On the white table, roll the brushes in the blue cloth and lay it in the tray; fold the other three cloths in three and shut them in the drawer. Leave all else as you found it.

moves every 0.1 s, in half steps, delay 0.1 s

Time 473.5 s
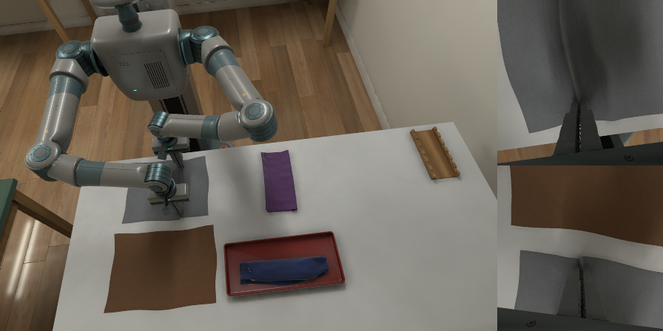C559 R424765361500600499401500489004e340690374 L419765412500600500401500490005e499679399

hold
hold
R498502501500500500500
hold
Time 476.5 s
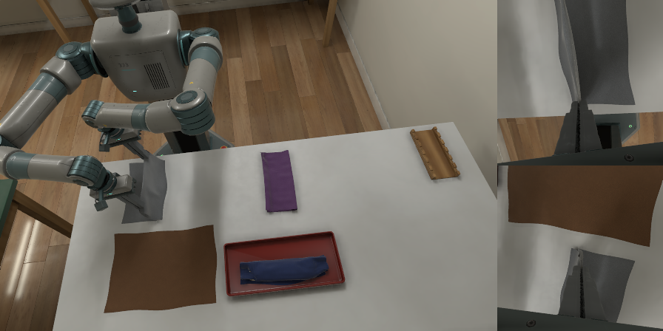C559 R394743358525597503404526490002e296686380 L389743409526597504404526490003e452658391

R455518497502500476500 L453518498502500478500
R457522497502500476500 L457522499502500478500
R459524498504500478500 L461526498502502478500
R463530499504500478500 L463530499502502478500
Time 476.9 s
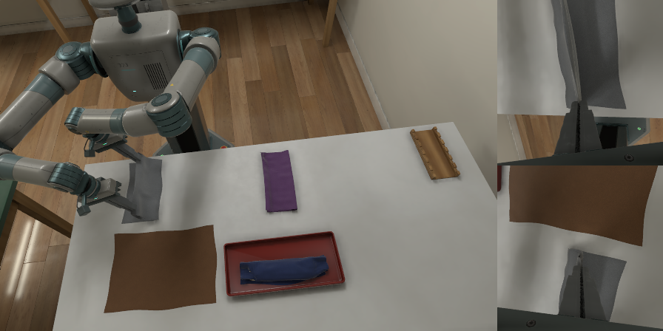C559 R387747357538592505408538491002e283693386 L381747408538592505408538491003e436660392

R466534497502500478500 L465534499502500478500
R469536498502500478500 L469536500501500480500
R473534499501500480500 L473536499501500482500
R477534500502502484500e461532531 L480534499502500484500
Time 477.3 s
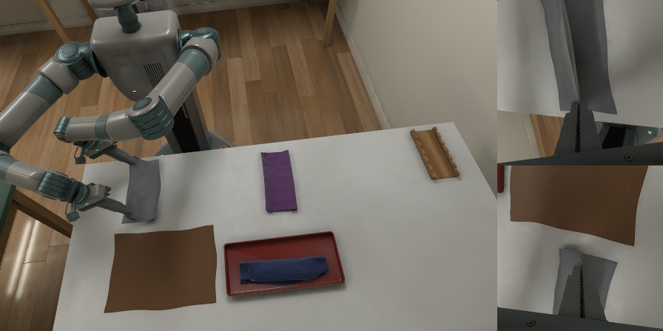C559 R381752357549587506413549491002e274700392 L376752408549587506413549491003e423666393

R482532499502502486500 L484532500502500486500
R486530498501500488500 L487530501501500488500
R489528501501500488500 L487528501501500488500
R491524502501500490500 L489524501501500490500e472542505
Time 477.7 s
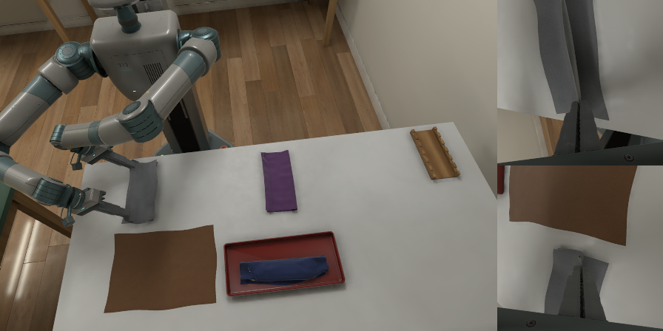C559 R378758356555583507417555492002e269704396 L373758407555583507417556492003e415671395

R494518500500500492500 L493520502500500492500e484554500
R496512501 Le495548497
hold
hold
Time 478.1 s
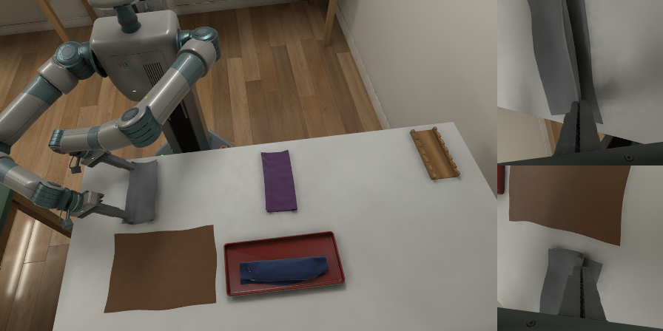C559 R377761356558581507419558492002e267707398 L372760407558581507419559492003e413677395

hold
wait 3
R502496501 L499498502
hold
hold
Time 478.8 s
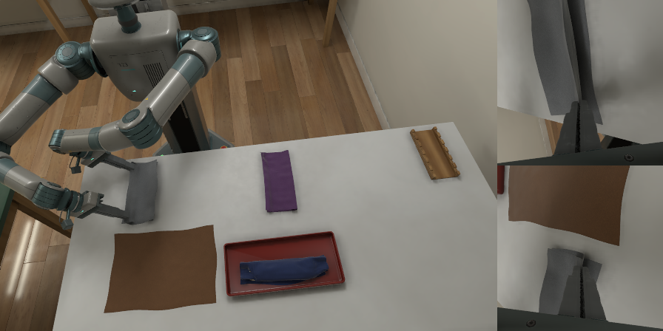C559 R377760356558581507419558492002e267707398 L372760407558581507419559492003e413678395

hold
hold
R502498501500500500510 L501498502500500500510
R500496500500500500505 L501498502500500500505
R499496502500500500503 L501496502
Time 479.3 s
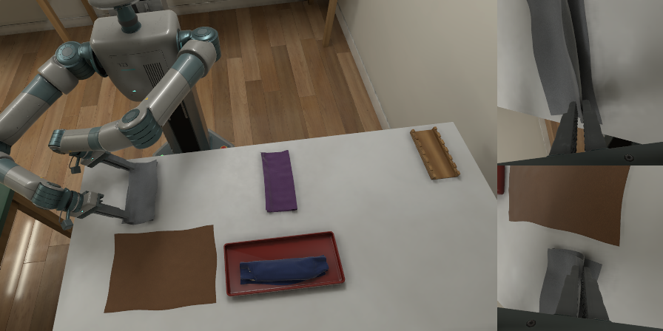C559 R377760356558581507419558492008e267707398 L372760407558581507419559492005e413678395

R501494502 L501496502500500500505
R501494502500500500504 L501494502500500500509
R501492502 L501494502
R499492502 L499490502e500504500
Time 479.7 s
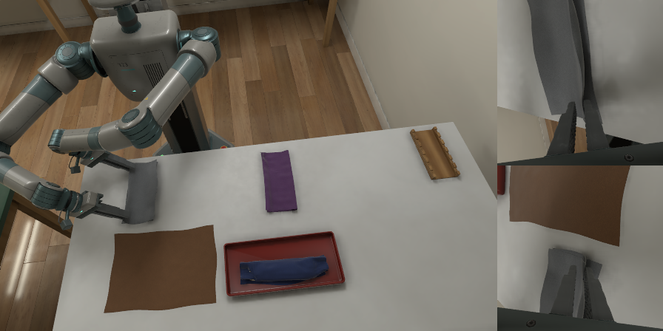C559 R377760356558581507419558492014e267706398 L372760407558581507419559492014e413678395

R496488501 L496488501e498514499
R491484502 L492484500500500500503e498520499
R487478501 L487478501e496534499
R483474502500500500504 L484474500e496544499
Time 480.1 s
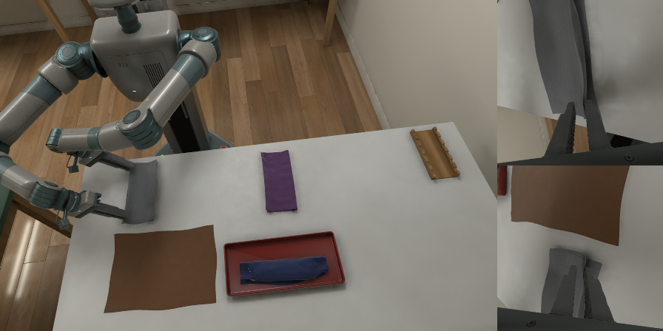C559 R376758356558581507419559492014e266706399 L370758407558581508419559492017e413680395

R482470499 L484470500e498546499
R482464499499500502500 L484466500499500504504e498530499
R482458499498500508500 L482460499498500508500e502496501
R482448499498500516505 L480450499496500515500e511452499
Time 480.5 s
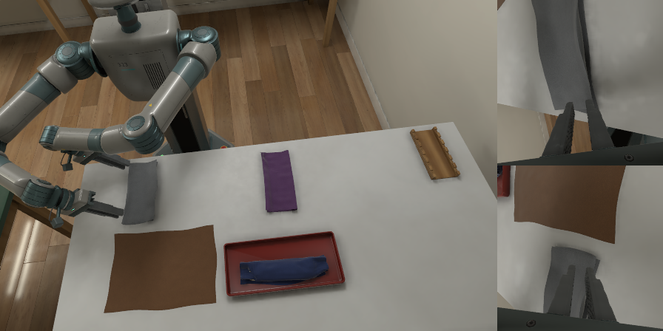C559 R372753355557582507419558492018e264702399 L367753407557582508418557492021e413685394

R481442501498500524500 L482442499496500524500e524424496
R484440500497500528500 L483440502495500528504e532414496
R485446500497500528500 L485446500497500528500e535410499
R489460501496500524500 L489460501498500522500e529428501
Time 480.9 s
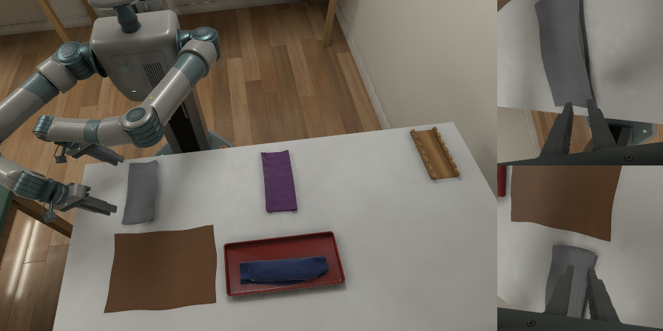C559 R369744355546589505412546491023e267694396 L364744406545589505412546491025e417672394

L494476500
R496488501498500508503
hold
hold
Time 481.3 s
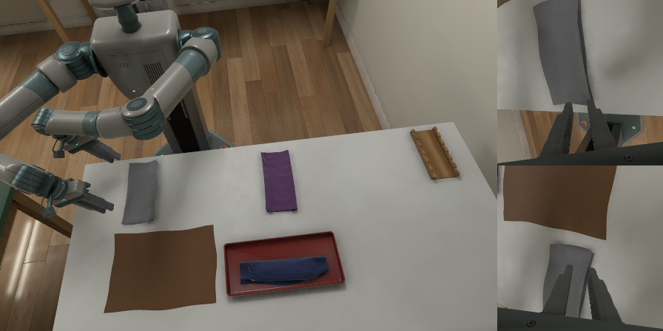C559 R368741355540591504409540491026e269691395 L363741406540591505409541491025e419666394

hold
hold
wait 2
L501498502 B503500500
B512501500
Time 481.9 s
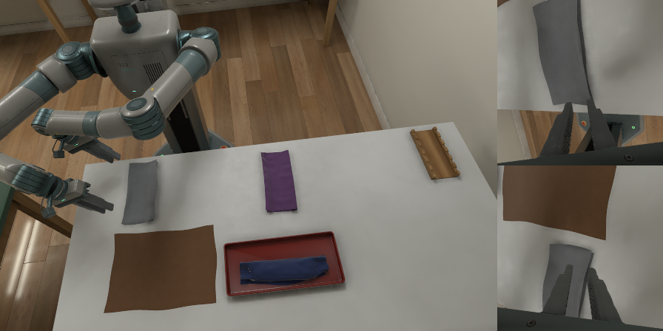C559 R368741355540592504409540491026e269691394 L363741406540591505409541491025e419666394

B525502500
B536502501
B544503502
B546503502
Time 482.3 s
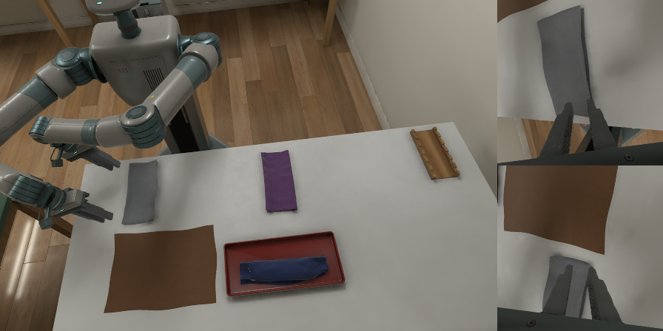C559 R371741344540592504409540490026e271691385 L365741395540591505409541490025e421666385

B544503501
R500492508500500500500 B537502501
B526502500
B513501500
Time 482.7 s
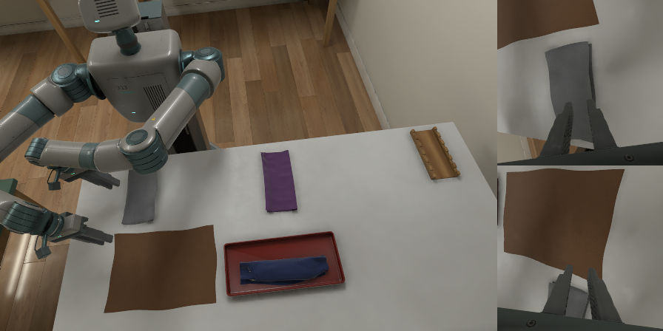C559 R374741325540591505409540490026e275691365 L369741376540591506409541490025e425666365

hold
hold
hold
hold
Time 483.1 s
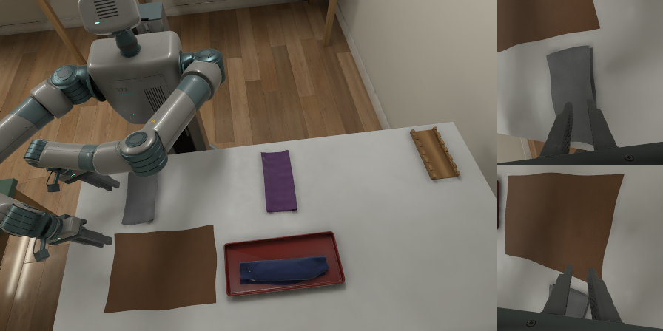C559 R374740325540591505409540490026e275691364 L369741377540591505409541490025e425666364

hold
R504500501
hold
hold
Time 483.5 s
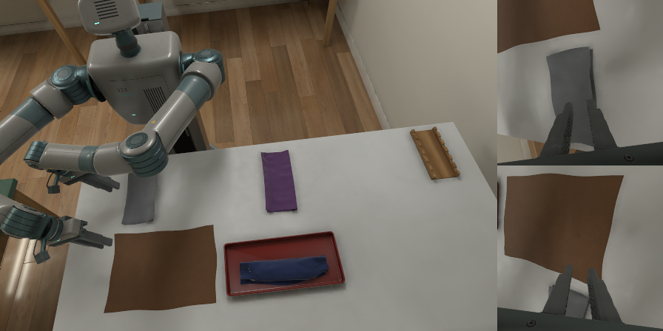C559 R375741325540591505409540490026e275691364 L369741376540591506409541490025e425666364

hold
hold
R516500488499500502500 L516500488499500502503
R530502473498500506504 L530502471498500506505
